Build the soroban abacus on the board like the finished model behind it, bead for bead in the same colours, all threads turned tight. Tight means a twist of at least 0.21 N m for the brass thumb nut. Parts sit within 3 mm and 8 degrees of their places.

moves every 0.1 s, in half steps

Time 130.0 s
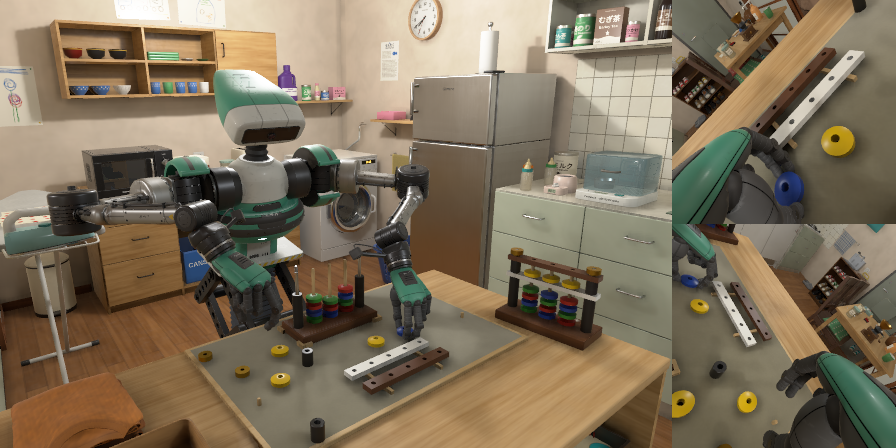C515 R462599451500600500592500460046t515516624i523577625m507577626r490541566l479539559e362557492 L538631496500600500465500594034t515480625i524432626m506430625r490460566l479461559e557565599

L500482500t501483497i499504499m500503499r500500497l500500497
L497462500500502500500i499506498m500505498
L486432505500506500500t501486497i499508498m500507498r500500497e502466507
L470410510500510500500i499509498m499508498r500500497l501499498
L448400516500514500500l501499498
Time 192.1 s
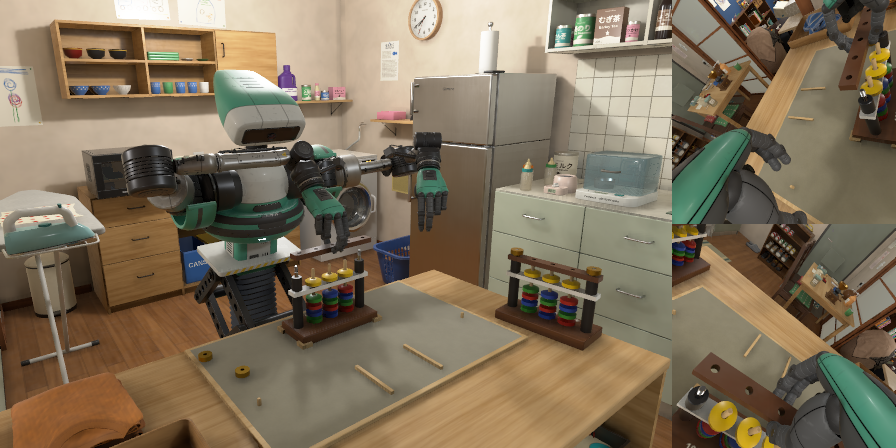C515 R497582508500600499560499420021t515526624i524562625m506563625r490543556l478541551e406535488 L555580542500600500507500600055t515488625i523419626m506419626r490460566l479461559e556556646

R493518510
R498520503
hold
hold
hold
R500500500
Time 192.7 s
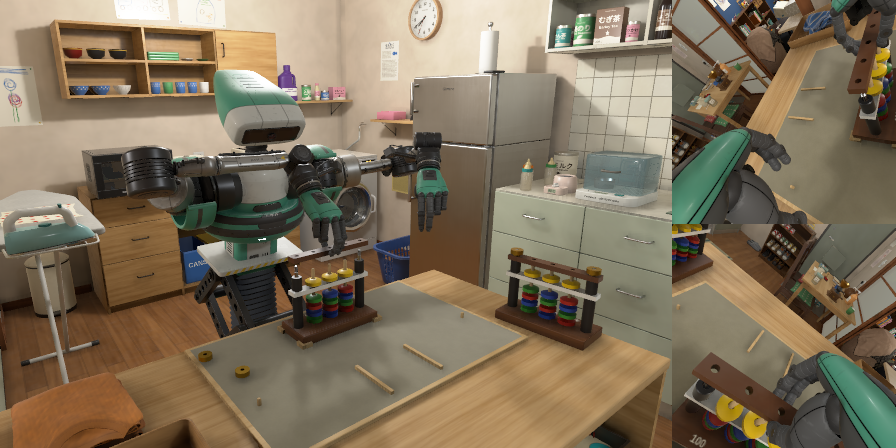C515 R496585509500600500560500420021t515526624i524562625m506563625r490543556l478541551e406536487 L555580542500600500507500600055t515488625i523419626m506419626r490460566l479461559e556556646

R497506500503502500500
R496510502
R496510502
R497510500
R500510500
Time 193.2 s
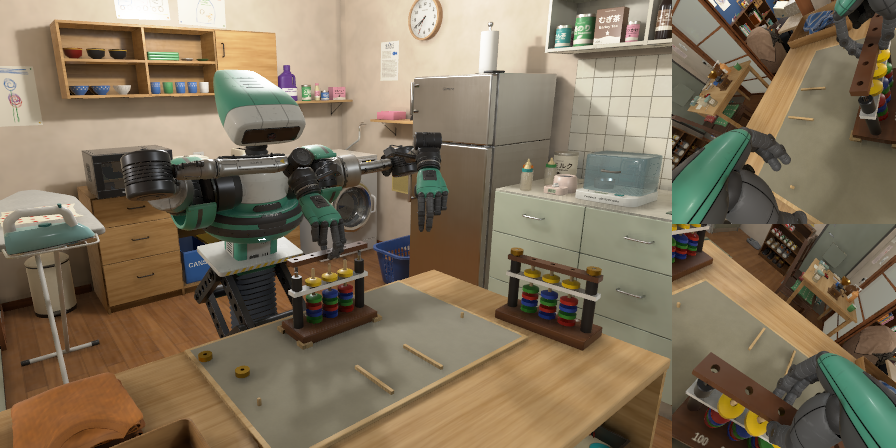C515 R496587509500600501559501419021t515526624i524562625m506563625r490543556l478541551e406537487 L555580542500600500507500600055t515488625i523419626m506419626r490460566l479461559e556556646

R500510500
R500510500
R499510502
R499508502
R500508500
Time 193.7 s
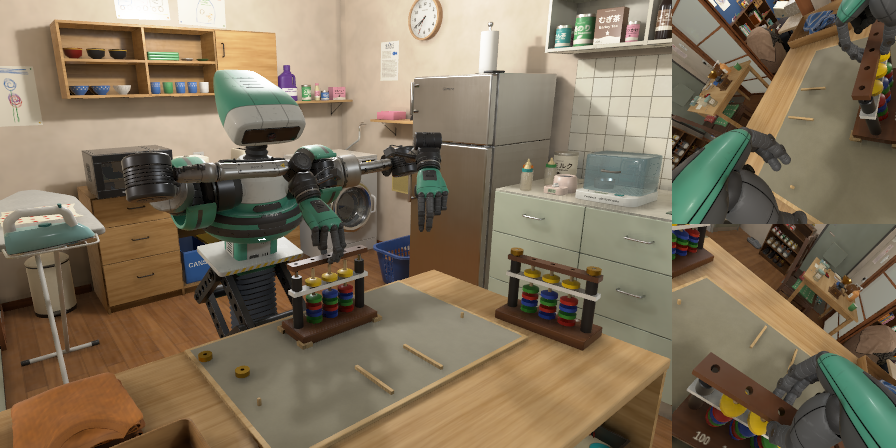C515 R496590509500600501559501419021t515526624i524562625m506563625r490543556l478541551e406538487 L555580542500600500507500600055t515488625i523419626m506419626r490460566l479461559e556556646

R500508500
R501508498
R500506500
R499504502
R498504503
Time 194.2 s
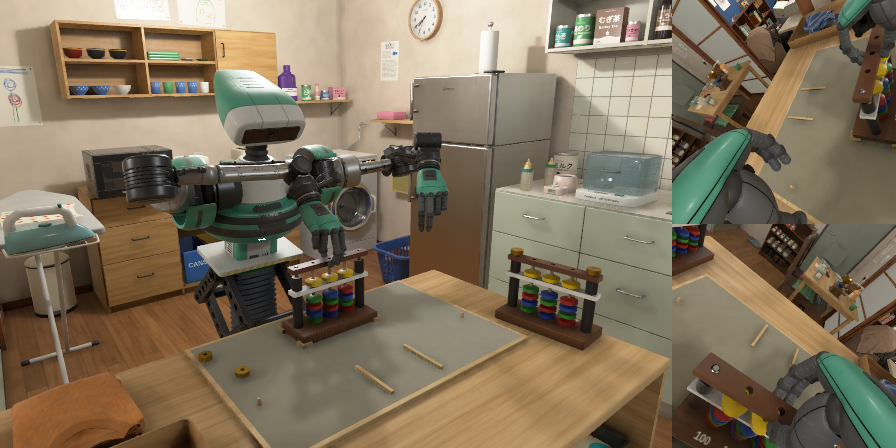C515 R496591509500600501559501419021t515526624i524562625m506563625r490543556l478541551e406539486 L555580542500600500507500600055t515488625i523419626m506419626r490460566l479461559e556556646

R499504502
R500508500
R500510500
R500510500
hold
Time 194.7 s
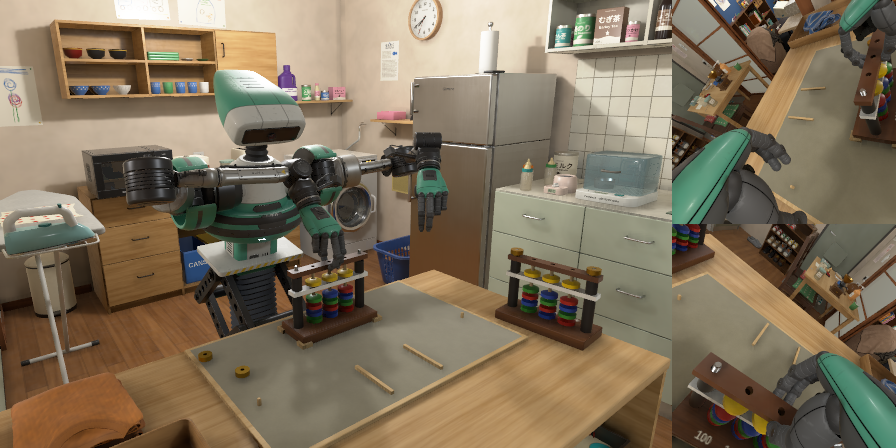C515 R496594509500600501559501419021t515526624i524562625m506563625r490543556l478541551e406540486 L555580542500600500507500600055t515488625i523419626m506419626r490460566l479461559e556556646

hold
hold
R500502500t501510498i499495499m500496499
Rt500502500i500499500m500499500
Rt500499500i500501500m500501500
Rt500499500i500501500m500501500
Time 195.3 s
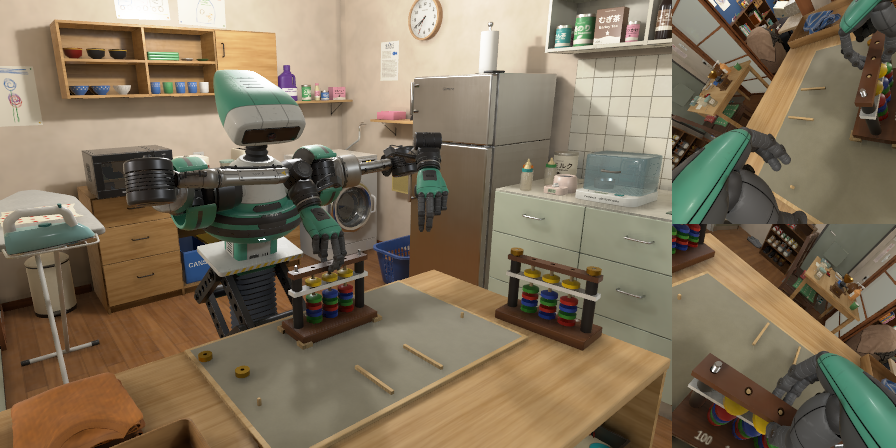C515 R496594509500600501559501419023t515525625i524563626m506564626r490543556l478541551e406541486 L555580542500600500507500600055t515488625i523419626m506419626r490460566l479461559e556556646

Rt500498500i500502500m500502500
R499496502t500498500i500503500m500503500
R499482502t500494500i500508500m500508500r500499502l500499501e499488504
R498464499t500491500i500512500m500512500r500497503l501497503e492482504
R496446495t500494500r500499505l500498505e486478505
R488442486500496500500i499506500r500499503l500499503e473484503
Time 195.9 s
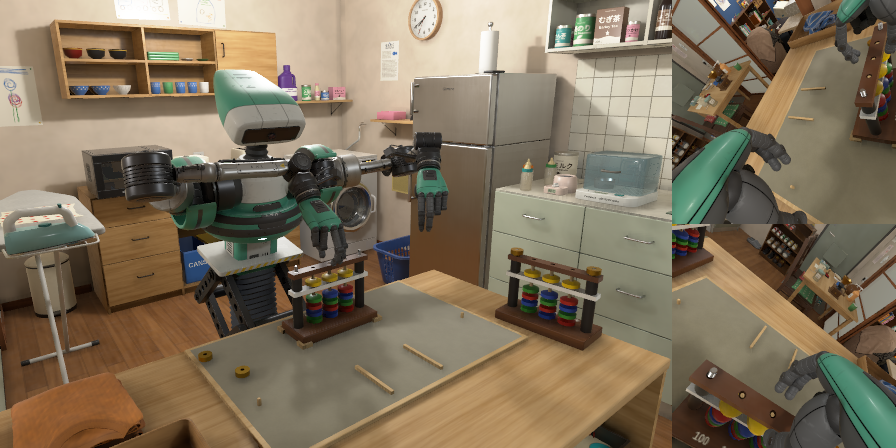C515 R496588509500600501559501419044t515517625i524575626m507575626r490541559l479539554e405538487 L555580542500600500507500600055t515488625i523419626m506419626r490460566l479461559e556555647

R468458462500492500500r500501505l500500502e442498497
R446482435500488500500r500499505l501500502e412518495
R430498416500484500500r500499505e384532496
R423506409500480500500
R422516407497478500500l500500502
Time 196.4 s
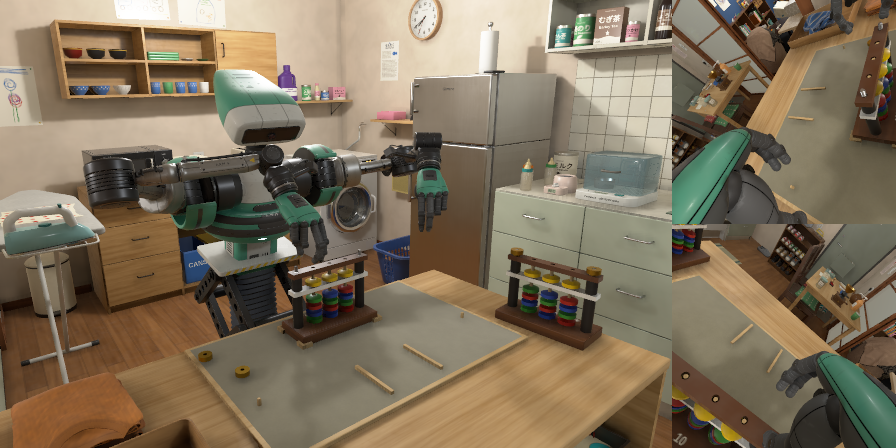C515 R485583496500600502566501425046t515516625i523577626m507577626r490540565l479539557e383542487 L555580542500600500507500600055t515488625i523419626m506419626r490460566l479461559e556555647

R422532413497476500500
R427544417497474500500l500500502
R433556419500474500500
R437570424500474500500
R439576428497476500500
